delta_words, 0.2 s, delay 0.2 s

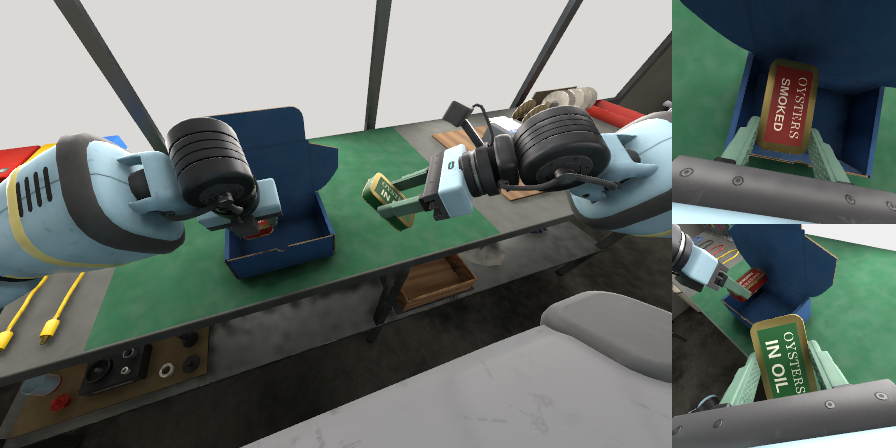R 95 264 291, -73 62 29, 38 0 93, 57. L -156 325 286, -13 90 41, 95 0 30, 57. Base. Camera 1221, 0 75 66, 100 0 0

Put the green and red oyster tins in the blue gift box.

R right 0 close 11 L left 2 down 61 away 7 tipaway 0 close 11 B500500500
